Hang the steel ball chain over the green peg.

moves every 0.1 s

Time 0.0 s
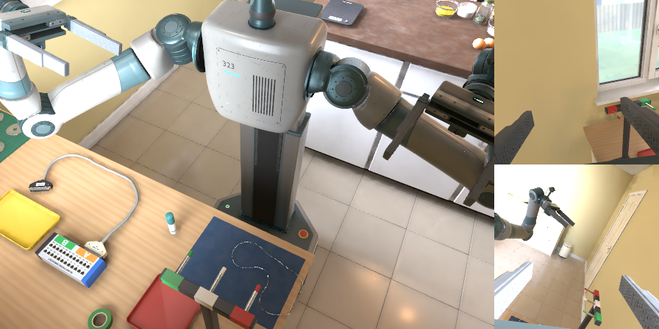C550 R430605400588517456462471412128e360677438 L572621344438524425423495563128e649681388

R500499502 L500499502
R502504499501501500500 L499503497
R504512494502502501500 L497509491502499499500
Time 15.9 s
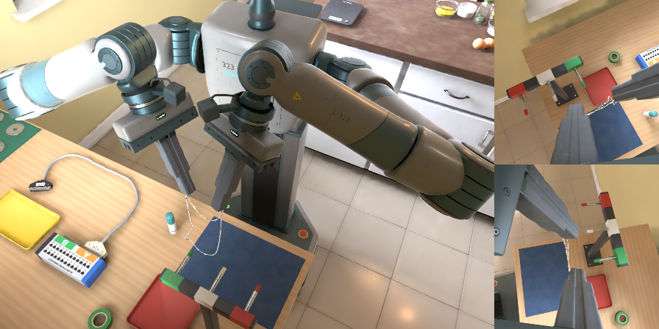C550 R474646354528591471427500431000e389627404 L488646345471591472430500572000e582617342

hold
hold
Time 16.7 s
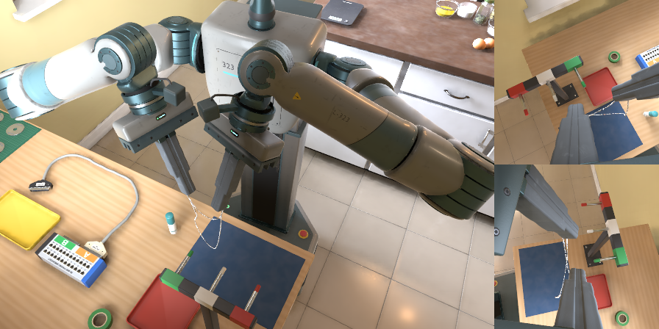C550 R474646354528591471427500431000e389627404 L488646345471591472430500572000e582617342

hold
hold
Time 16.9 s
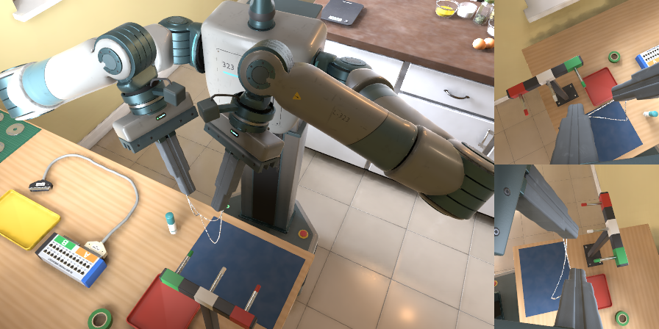C550 R474646354528591471427500431000e389627404 L488646345471591472430500572000e582617342

hold
hold
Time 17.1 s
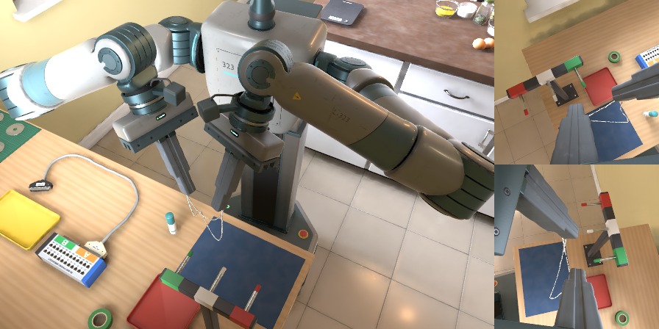C550 R474646354528591471427500431000e389627404 L488646345471591472430500572000e582617342

hold
hold
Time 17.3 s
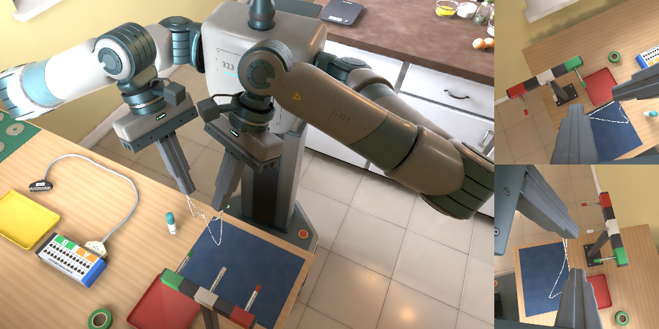C550 R474646354528591471427500431000e389627404 L488646345471591472430500572000e582617342

hold
hold
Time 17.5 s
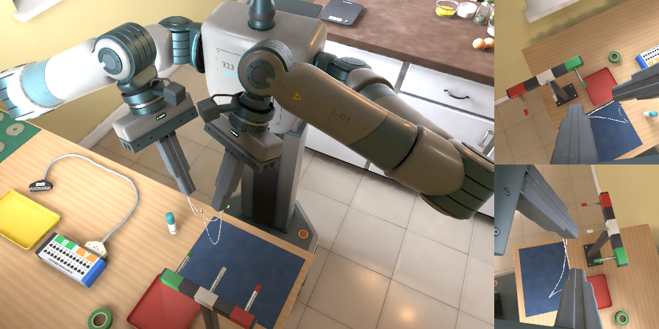C550 R474646354528591471427500431000e389627404 L488646345471591472430500572000e582617342

hold
hold
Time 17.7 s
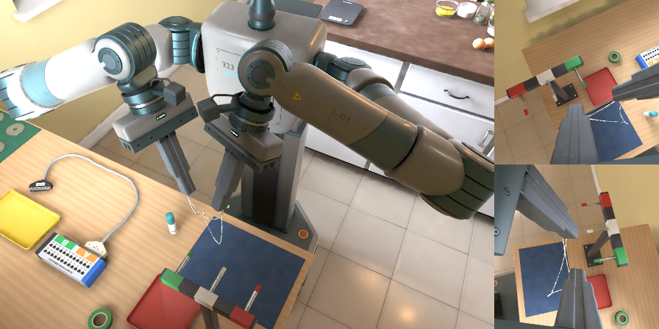C550 R474646354528591471427500431000e389627404 L488646345471591472430500572000e582617342

hold
hold
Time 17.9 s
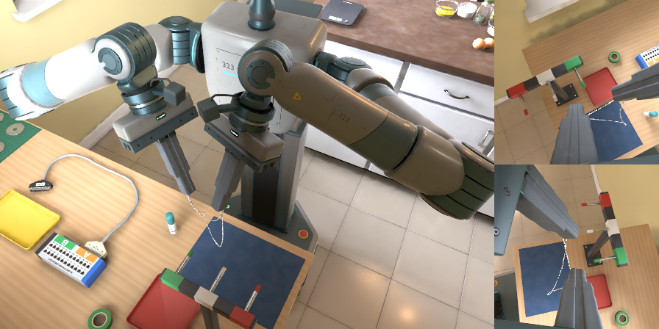C550 R474646354528591471427500431000e389627404 L488646345471591472430500572000e582617342

hold
hold
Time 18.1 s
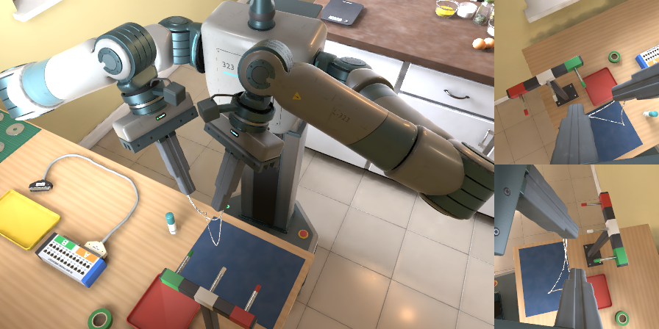C550 R474646354528591471427500431000e389627404 L488646345471591472430500572000e582617342

hold
hold
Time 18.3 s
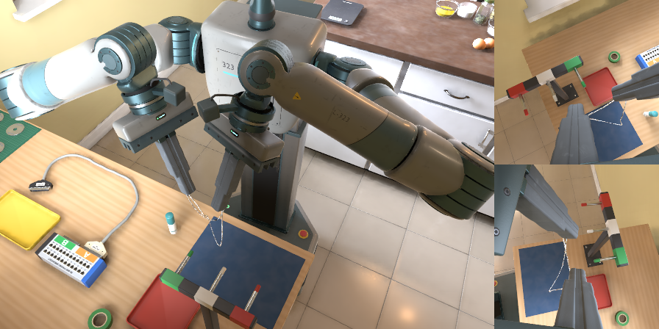C550 R474646354528591471427500431000e389627404 L488646345471591472430500572000e582617342

hold
hold
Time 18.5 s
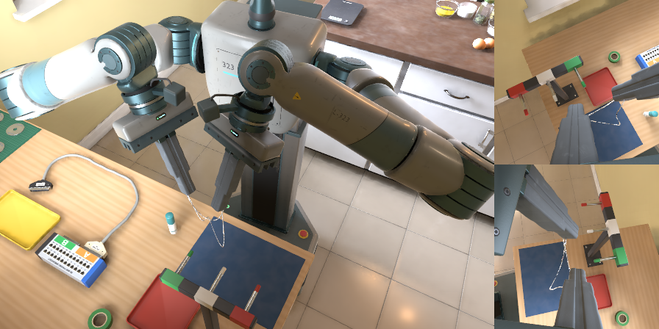C550 R474646354528591471427500431000e389627404 L488646345471591472430500572000e582617342

hold
hold
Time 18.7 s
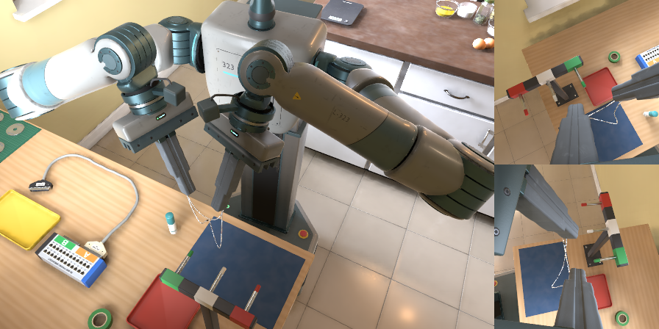C550 R474646354528591471427500431000e389627404 L488646345471591472430500572000e582617342

hold
hold
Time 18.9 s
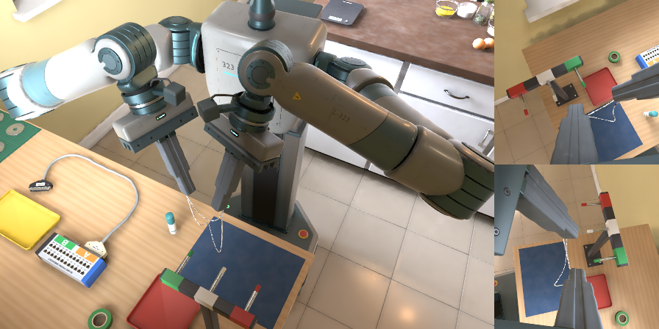C550 R474646354528591471427500431000e389627404 L488646345471591472430500572000e582617342

hold
hold
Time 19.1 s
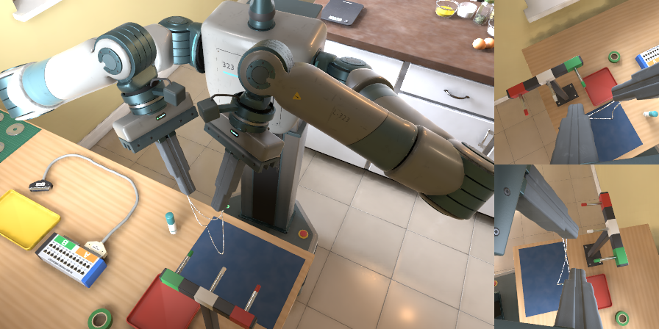C550 R474646354528591471427500431000e389627404 L488646345471591472430500572000e582617342

hold
hold
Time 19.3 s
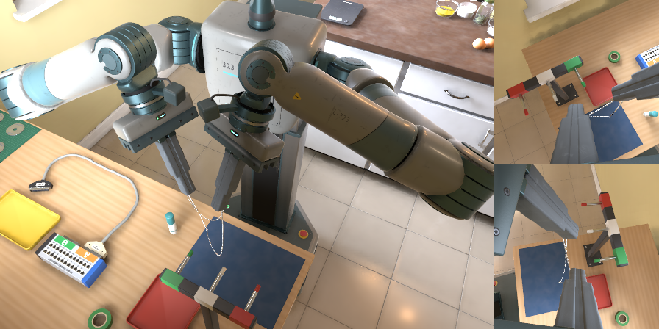C550 R474646354528591471427500431000e389627404 L488646345471591472430500572000e582617342

hold
hold
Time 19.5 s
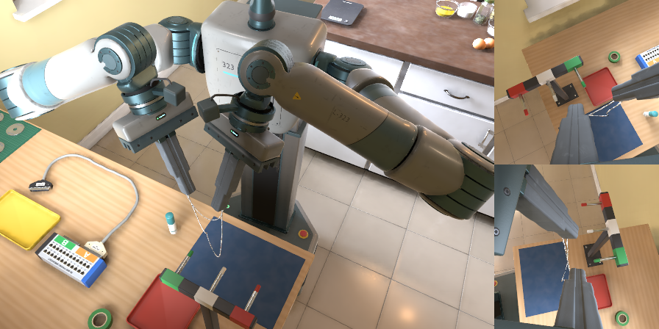C550 R474646354528591471427500431000e389627404 L488646345471591472430500572000e582617342

hold
hold
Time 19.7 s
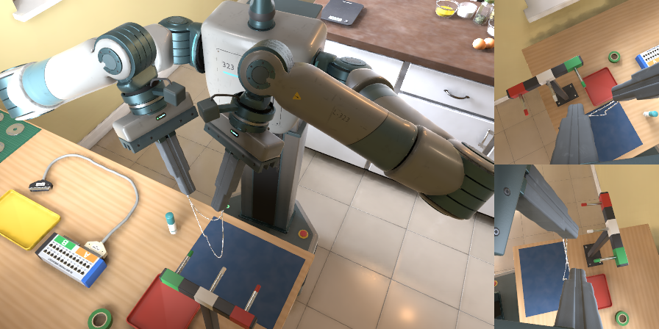C550 R474646354528591471427500431000e389627404 L488646345471591472430500572000e582617342

hold
hold
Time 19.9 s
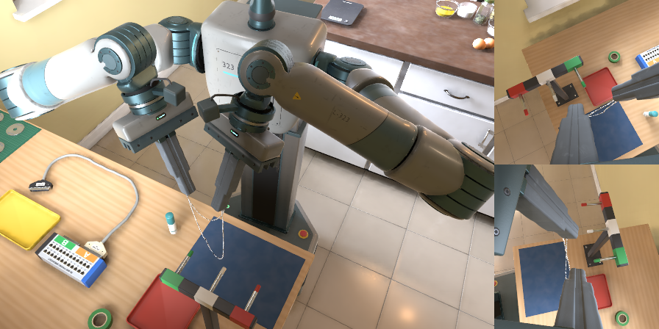C550 R474646354528591471427500431000e389627404 L488646345471591472430500572000e582617342

hold
hold
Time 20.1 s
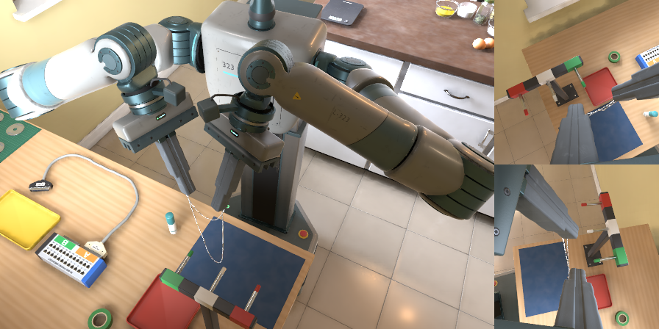C550 R474646354528591471427500431000e389627404 L488646345471591472430500572000e582617342

hold
hold
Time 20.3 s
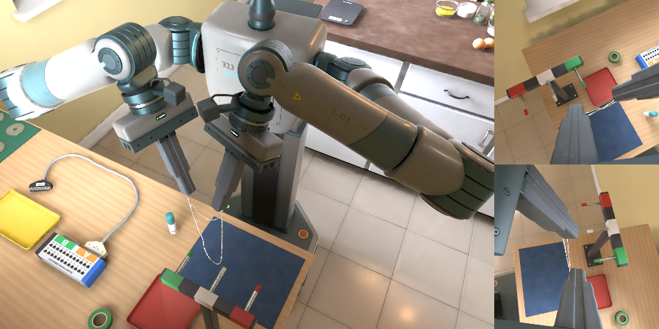C550 R474646354528591471427500431000e389627404 L488646345471591472430500572000e582617342

hold
hold
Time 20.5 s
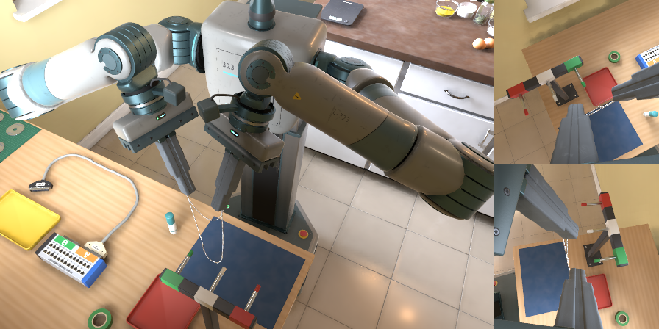C550 R474646354528591471427500431000e389627404 L488646345471591472430500572000e582617342

hold
hold
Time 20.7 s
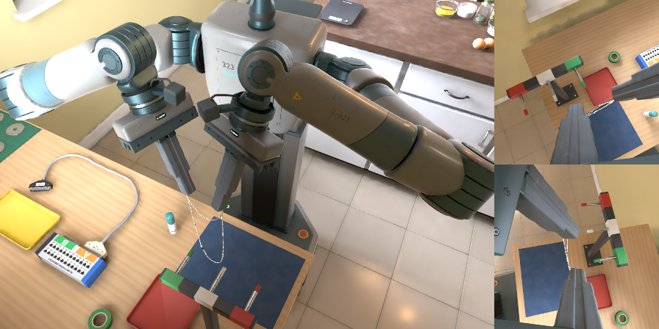C550 R474646354528591471427500431000e389627404 L488646345471591472430500572000e582617342

hold
hold
